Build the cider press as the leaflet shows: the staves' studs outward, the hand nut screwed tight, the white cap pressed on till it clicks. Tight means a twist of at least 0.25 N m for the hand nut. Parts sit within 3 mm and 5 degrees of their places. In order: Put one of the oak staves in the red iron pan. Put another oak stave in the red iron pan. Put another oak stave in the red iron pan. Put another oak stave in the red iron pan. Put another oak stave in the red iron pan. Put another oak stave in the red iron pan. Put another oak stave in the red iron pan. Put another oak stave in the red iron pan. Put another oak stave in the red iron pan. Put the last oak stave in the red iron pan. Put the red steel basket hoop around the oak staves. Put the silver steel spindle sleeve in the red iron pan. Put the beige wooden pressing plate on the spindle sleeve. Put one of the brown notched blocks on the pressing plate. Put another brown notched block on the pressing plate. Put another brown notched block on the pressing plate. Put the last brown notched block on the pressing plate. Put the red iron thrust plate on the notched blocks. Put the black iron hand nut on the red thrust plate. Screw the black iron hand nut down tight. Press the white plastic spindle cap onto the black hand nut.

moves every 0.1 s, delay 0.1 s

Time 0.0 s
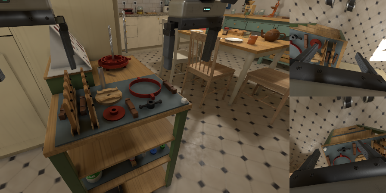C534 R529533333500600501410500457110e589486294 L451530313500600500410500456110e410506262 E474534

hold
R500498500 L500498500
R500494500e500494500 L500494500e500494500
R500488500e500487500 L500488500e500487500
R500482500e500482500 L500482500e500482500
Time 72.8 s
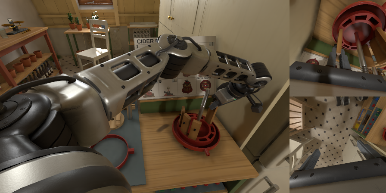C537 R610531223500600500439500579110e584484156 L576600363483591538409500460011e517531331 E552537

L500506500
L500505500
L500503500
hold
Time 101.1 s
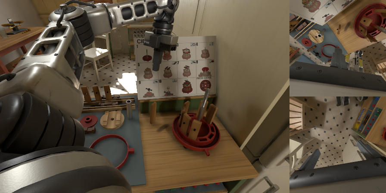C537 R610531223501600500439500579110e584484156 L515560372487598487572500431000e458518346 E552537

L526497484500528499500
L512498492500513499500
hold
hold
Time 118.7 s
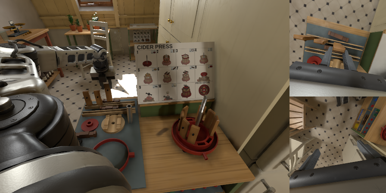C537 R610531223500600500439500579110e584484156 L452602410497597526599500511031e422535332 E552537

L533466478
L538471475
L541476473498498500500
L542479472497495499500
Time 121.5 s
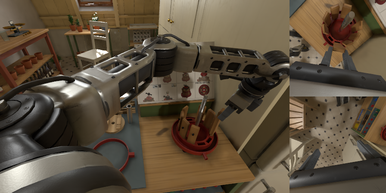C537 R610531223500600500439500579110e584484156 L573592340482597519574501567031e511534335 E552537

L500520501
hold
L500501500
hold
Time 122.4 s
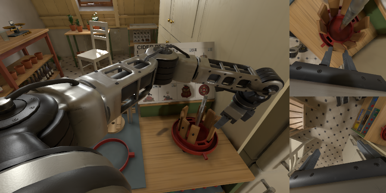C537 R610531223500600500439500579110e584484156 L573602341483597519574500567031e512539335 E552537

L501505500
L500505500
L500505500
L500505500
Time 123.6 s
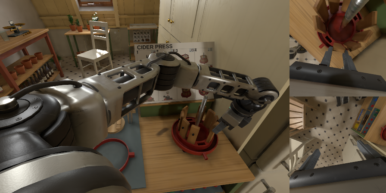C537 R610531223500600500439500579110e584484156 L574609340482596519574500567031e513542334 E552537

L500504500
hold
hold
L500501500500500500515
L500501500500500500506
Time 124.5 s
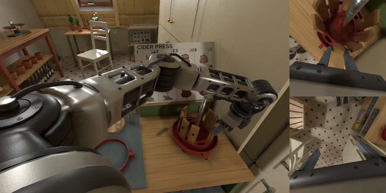C537 R610531223500600500439500579110e584484156 L574610340482596519574500567037e513543333 E552537

L500493500
L500480499
L497467498
L490460497
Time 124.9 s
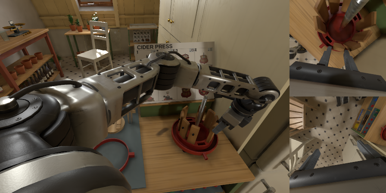C537 R610531223500600500439500579110e584484156 L574606340482596519574500567037e513541334 E552537

L478460498
L465465500
L456473505500500500497
L452481508
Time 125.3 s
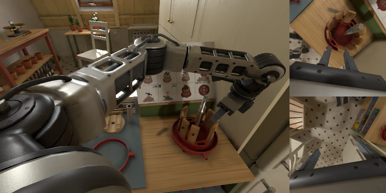C537 R610531223500600500439500579110e584484156 L564589340482596520574500567037e503533340 E552537

L449489512500498501500
L449495517501494502500
L449501521501491503500e456499507
L450504524501490503500e456500504
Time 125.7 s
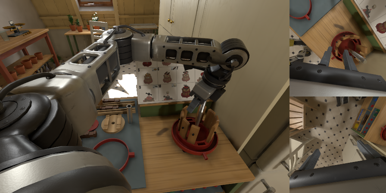C537 R610531223500600500439500579110e584484156 L543583345481596520571499570034e482530347 E552537

L452506526502489503500e459501501
L453506527503488504500
L453506527502488504500
L453507528502489503500
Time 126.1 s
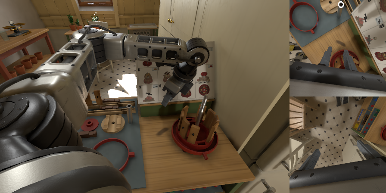C537 R610531223500600500439500579110e584484156 L521585357474595519559500581034e463530348 E552537

L453507528502489504500
L454506528502488504500
L454506528502488504500
L454506528502489504500
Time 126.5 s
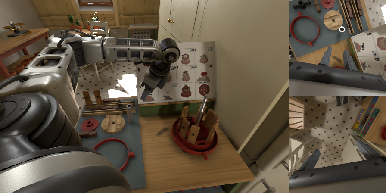C537 R610531223500600500439500579110e584484156 L500588369466593516543500590034e448533346 E552537

L454505528501489504500
L455505528501489504500
L455505529502489504500
L455505530502489504500
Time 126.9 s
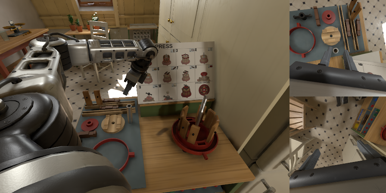C537 R610531223500600500439500579110e584484156 L480591382458590511527500596034e439534342 E552537

L456504530501489505500
L457503531501489505500e503499502
L458502531501489505500e508499504
L460502531501489505500e514500507
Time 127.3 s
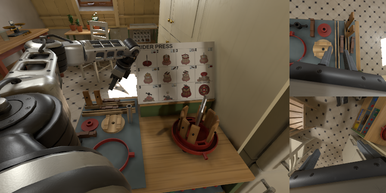C537 R610531223500600500439500579110e584484156 L460593396450587504509500600034e438535342 E552537

L462503528500490505500e519501508
L467503525500491504500
L474506519501493503500
L481512511501496502500
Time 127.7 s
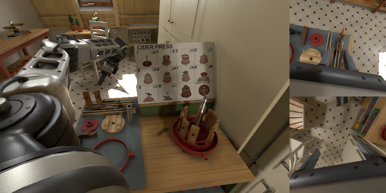C537 R610531223500600500439500579110e584484156 L442594408445583495493501600034e446536345 E552537

L489512506
L496506502501500501500
L500501501
hold
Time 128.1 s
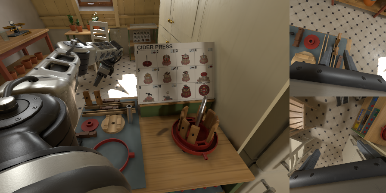C537 R610531223500600500439500579110e584484156 L437598411443582494489500599034e450538346 E552537

hold
R500503500e500503500 L501503500e500502500
R500509500e500509500 L500509500e500508500
R500515500e500516500 L500515500e500515500
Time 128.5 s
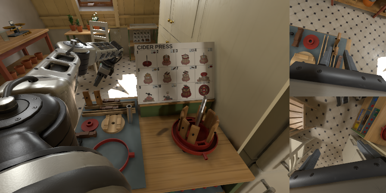C537 R610531223501600500439500579110e584484156 L437598411443582494489499599034e451538346 E552537

R500517500e500518500 L500516500e500517500
R500512500e500513500 L500512500e500514500
R500505500e500505500 L500505500
hold
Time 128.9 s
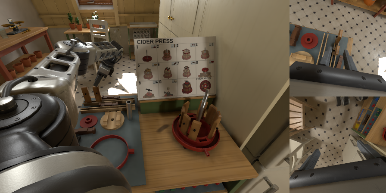C537 R610531223500600500439500579110e584484156 L437598411443582494489499599034e450538346 E552537

hold
hold
L499509500499500500500
L497517500
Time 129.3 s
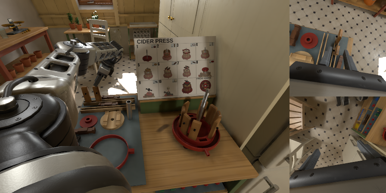C537 R610531223500600500439500579110e584484156 L436599411443582494489499599034e450538346 E552537

L495518500
L495516500
L496513500
L498509500
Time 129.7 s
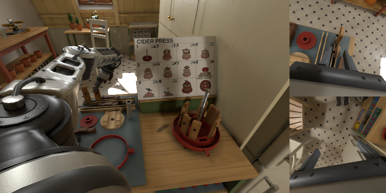C537 R610531223500600500439500579110e584484156 L434606411443582494489500599034e453542346 E552537

L499505500500501500500
L500502500500501500466
hold
hold
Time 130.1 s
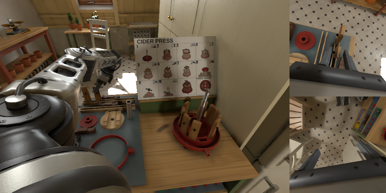C537 R610531223500600500439500579110e584484156 L434608411443582494490500599019e454543346 E552537

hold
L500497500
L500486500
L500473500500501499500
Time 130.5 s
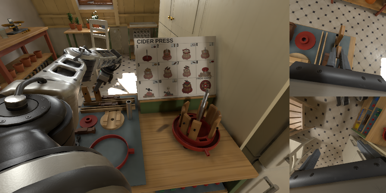C537 R610531223500600500439500579110e584484156 L434607411443582494490500599011e453543346 E552537

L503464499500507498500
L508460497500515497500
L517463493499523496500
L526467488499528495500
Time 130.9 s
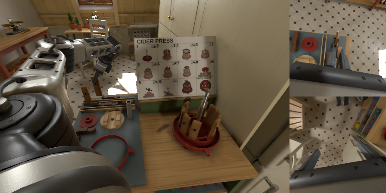C537 R610531223500600500439500579110e584484156 L437591410446584503506500600012e442535343 E552537

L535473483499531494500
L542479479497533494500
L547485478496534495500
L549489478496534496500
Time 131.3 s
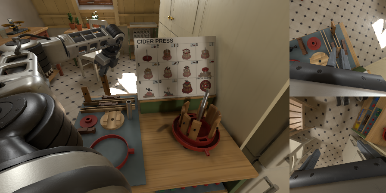C537 R610531223500600500439500579110e584484156 L453580402460588525553500585011e428534336 E552537

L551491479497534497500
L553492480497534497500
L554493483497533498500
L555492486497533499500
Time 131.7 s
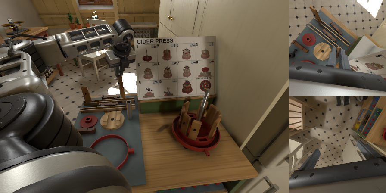C537 R610531223500600500439500579110e584484156 L476576393480591537588500548011e425534334 E552537

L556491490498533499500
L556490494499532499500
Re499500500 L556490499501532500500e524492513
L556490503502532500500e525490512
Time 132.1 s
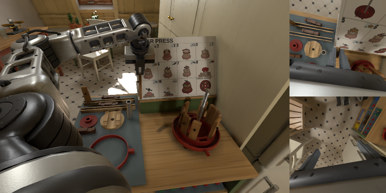C537 R610531223500600500439500579110e584484156 L500571389500592539600500499011e433532339 E552537

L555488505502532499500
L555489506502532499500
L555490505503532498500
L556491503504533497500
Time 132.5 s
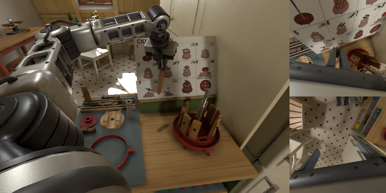C537 R610531223500600500439500579110e584484156 L525566391520591537587500451011e446528345 E552537

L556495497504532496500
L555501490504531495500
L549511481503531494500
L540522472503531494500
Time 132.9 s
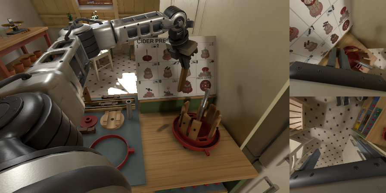C537 R610531223501600500439500579110e584484156 L550565388542587527554500416011e459527348 E552537

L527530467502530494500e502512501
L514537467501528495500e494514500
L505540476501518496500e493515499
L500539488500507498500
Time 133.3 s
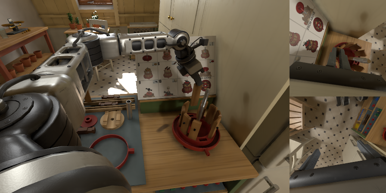C537 R610531223500600500439500579110e584484156 L560579374556582508514500401011e461533348 E552537

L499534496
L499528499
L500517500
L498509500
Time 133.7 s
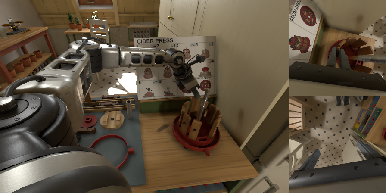C537 R610531223500600500439500579110e584484156 L561591373559581506511500401011e460538348 E552537

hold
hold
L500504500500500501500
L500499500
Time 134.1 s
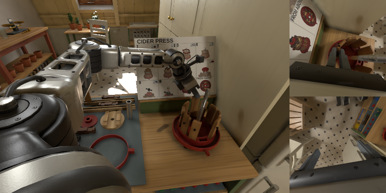C537 R610531223501600500439500579110e584484157 L561591373559580507511500401011e460538348 E552537

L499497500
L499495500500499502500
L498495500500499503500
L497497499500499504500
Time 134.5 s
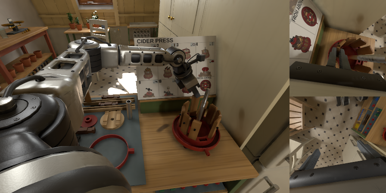C537 R610531223500600500439500579110e584484156 L560590372557582507511501401011e460537348 E552537

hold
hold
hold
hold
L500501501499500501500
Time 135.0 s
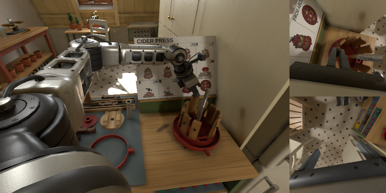C537 R610531223500600500439500579110e584484156 L559590372555584507512501401011e461537348 E552537

L501503501
L501504500500500501500
L500505500
L500505500
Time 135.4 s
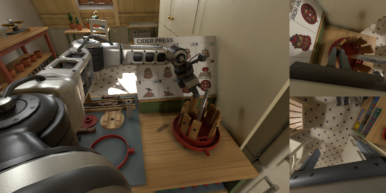C537 R610531223500600500439500579110e584484156 L560591373553584507512501401011e462537348 E552537

L500505500
L500505500
L500505500
L500504500
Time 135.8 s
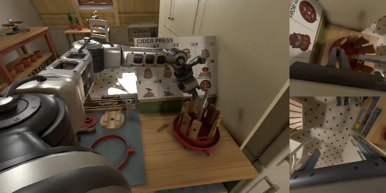C537 R610531223500600500439500579110e584484156 L560593373553584507512501401011e462538348 E552537

L500504500
L500505500
L500505500
L500505500
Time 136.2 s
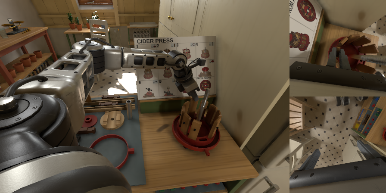C537 R610531223500600500439500579110e584484156 L560595373553584507512501401011e462538348 E552537

L500504500
hold
L500501500
hold
hold
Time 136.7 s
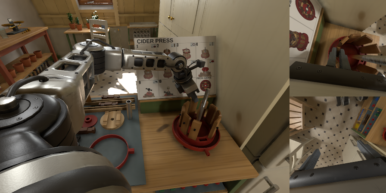C537 R610531223500600500439500579110e584484156 L560597373553584507512501401011e462539348 E552537

L499500500500500500514
L499500500500500500513
hold
hold
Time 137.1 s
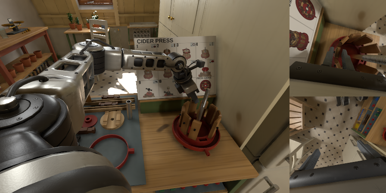C537 R610531223500600500439500579110e584484156 L560597373553584507512501401024e462539348 E552537

L500498500
L496487499
L490476500500499500500
L477475504500494501500
